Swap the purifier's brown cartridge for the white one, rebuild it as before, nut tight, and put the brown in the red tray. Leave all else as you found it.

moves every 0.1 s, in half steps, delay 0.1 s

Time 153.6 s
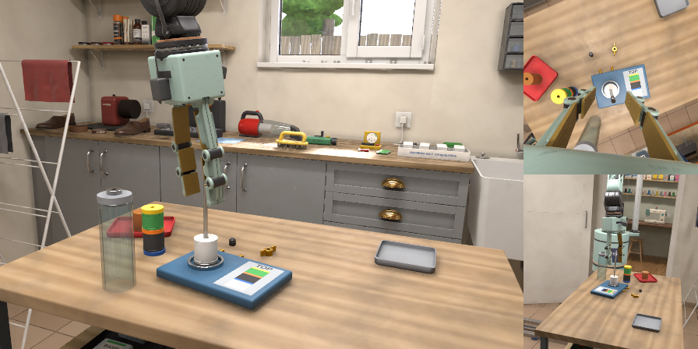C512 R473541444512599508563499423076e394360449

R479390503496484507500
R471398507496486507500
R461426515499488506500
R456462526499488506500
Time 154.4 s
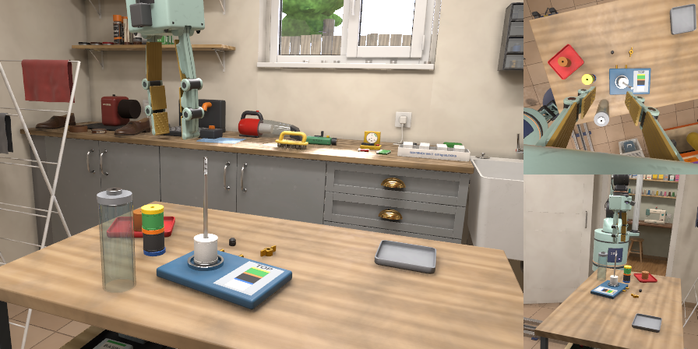C512 R458523453505600504577499436076e379349458

R462592552497486505500
R463592550497488505500
R464590547497488503500
R465584541500490502500
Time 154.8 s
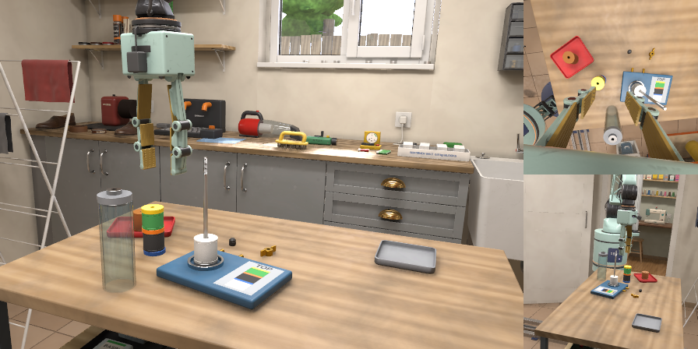C512 R450543464501600501583500444076e392357465

R470566530500492502500
R479546519
R489522510
R495506503
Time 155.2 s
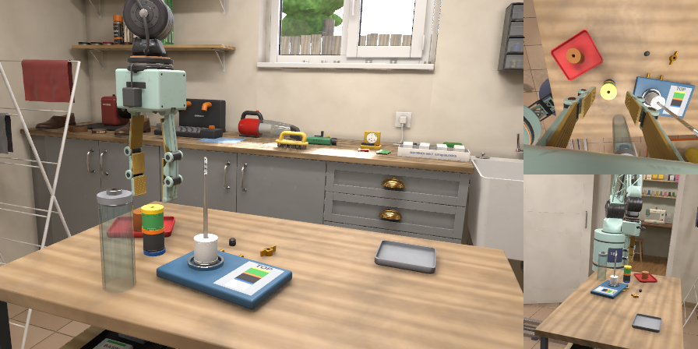C512 R444556470500600499586500448076e399362469

hold
R500498500
hold
hold
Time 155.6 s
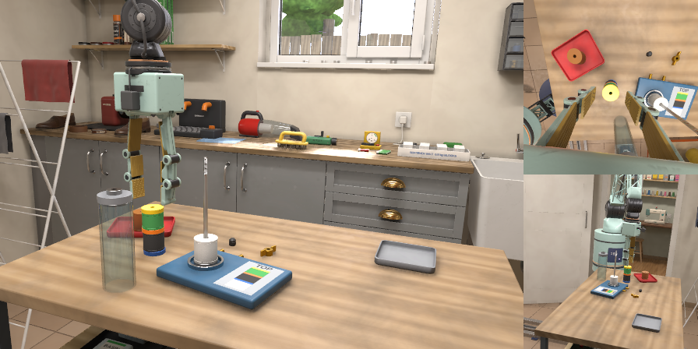C512 R444556470500600500586500448076e399362468

R500514500
R499532498
R500554498
R498566500
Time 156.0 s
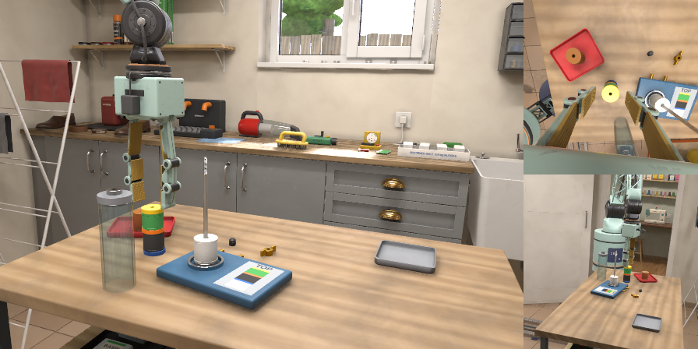C512 R444560470500600500585500448076e404367468

R500578502
R500580500
R500568500
R500552500
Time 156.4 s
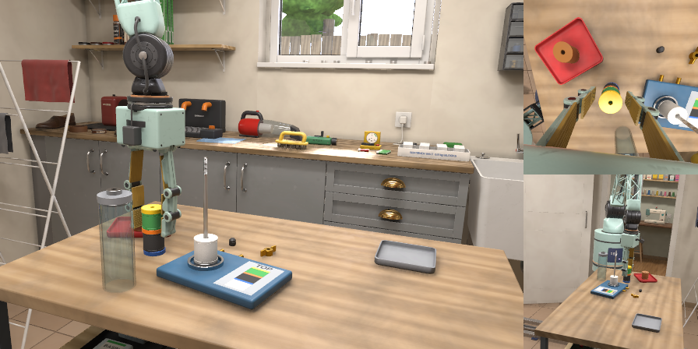C512 R444577470499600500585501448076e417379469

R498532500
R500520500500500498463
R498510500
hold
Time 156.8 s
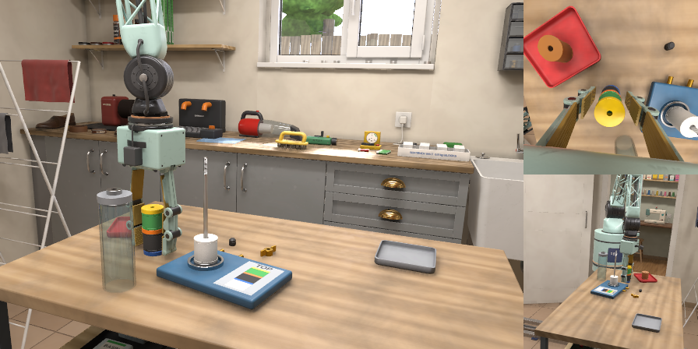C512 R444583470500600500586501448074e421383469

R500502500
hold
hold
hold
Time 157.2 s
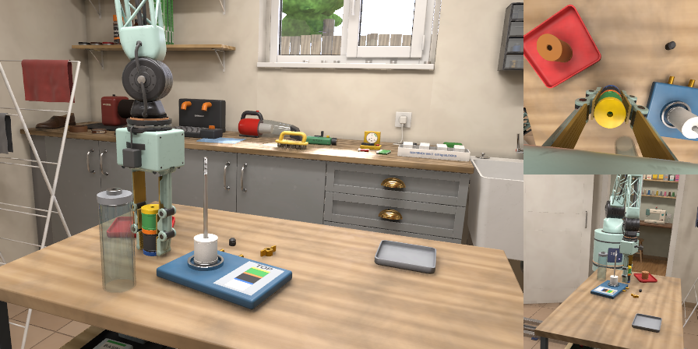C512 R444584470500600500585500448046e421383469

hold
R500486500500500500490
R500470500
R501446494500504500500
R505432489500510500500
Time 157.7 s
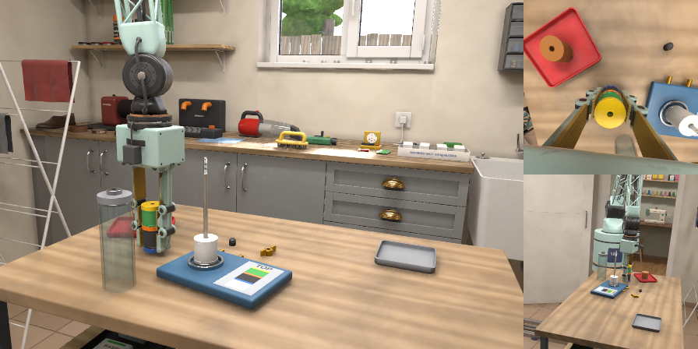C512 R444579470500600500585500448045e416378469

R509418480500514502500
R515412473500516502500
R521412464500518502500
R526412461500520500500
